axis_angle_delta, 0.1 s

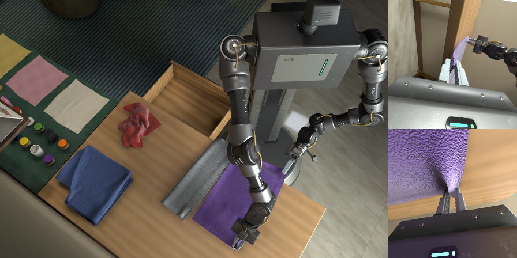R 688 -253 819, 48 -39 -79, 62 78 0, 13. L 355 -2 815, 74 -59 -31, 24 -19 95, 12. Base. Camera 965 -400 2482, -46 -1 -89, 2 100 -3

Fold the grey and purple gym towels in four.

right position: -0.3 -0.4 -0.4; gripper: 0.9
left position: 0.0 0.0 -0.2; rotation: -0.03 1.00 0.00 0.5; gripper: 0.9
base: 0.0 0.0 0.0
